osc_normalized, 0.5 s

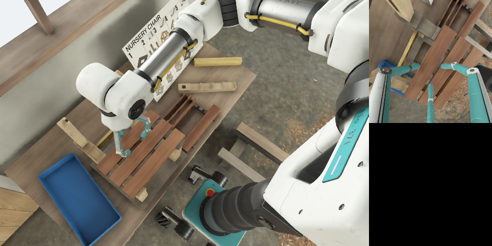R 422 71 231, -11 -1 -99, -99 0 11, 66, tips 0 -40 200, 34 20 199, -34 20 199. Base. Camera 176 205 966, 18 -36 -92, -79 -60 8

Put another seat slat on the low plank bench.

[-0.002, -0.004, -0.055, 0.000, 0.000, 0.000, 0.23, 0.000, 0.000, 0.000, 0.000, 0.000, 0.000, 0.000, 0.000, 0.000, 0.000, 0.000, 0.000]
